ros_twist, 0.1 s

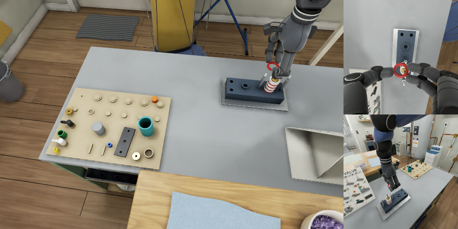R 857 75 194, 1 0 -100, -92 39 0, 27, tips 0 -26 158, 15 23 160, -15 23 160. Base. Camera 1214 -357 704, -47 11 -88, 26 96 -2

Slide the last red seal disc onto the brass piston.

twist: {linear: {x: -0.002, y: 0.121, z: -0.067}, angular: {x: -0.03, y: 0.02, z: -0.05}}
gripper: {position: 0.012}
thumb: {thumb_x: 0.000, thumb_y: 0.000, thumb_z: 0.000}
index: {index_x: 0.000, index_y: 0.000, index_z: 0.000}
middle: {middle_x: 0.000, middle_y: 0.000, middle_z: 0.000}
cmd_vel: {linear: {x: 0.000, y: 0.000}, angular: {z: 0.00}}
